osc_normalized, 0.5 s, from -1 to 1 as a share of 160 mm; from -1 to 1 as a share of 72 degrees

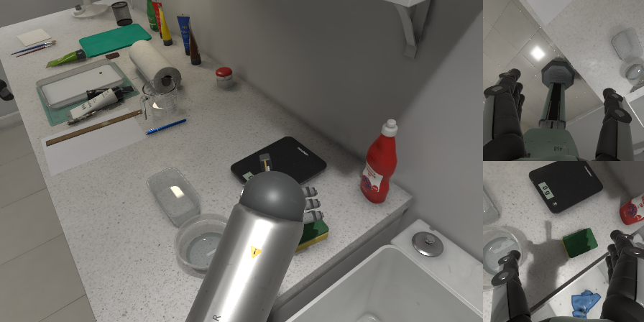R 455 -631 1042, 59 2 -81, 28 -95 17, 126, tips 0 -80 142, 23 79 144, 0 79 144, -23 79 144. L 483 -55 1281, 0 0 -100, 0 -100 0, 126, tips 0 76 145, 23 -74 147, 0 -74 147, -23 -74 147. Camera 29 -681 1592, 71 18 -68, 18 -98 -8

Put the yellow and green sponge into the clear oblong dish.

[0.168, -0.258, -0.094, -0.089, 0.230, 0.119, -1.00, 0.000, 0.000, 0.000, 0.000, 0.000, 0.000, 0.000, 0.000, 0.000, 0.000, 0.000, 0.000, -0.003, -0.002, 0.001, 0.000, 0.000, 0.000, -1.00, 0.000, 0.000, 0.000, 0.000, 0.000, 0.000, 0.000, 0.000, 0.000, 0.000, 0.000, 0.000]
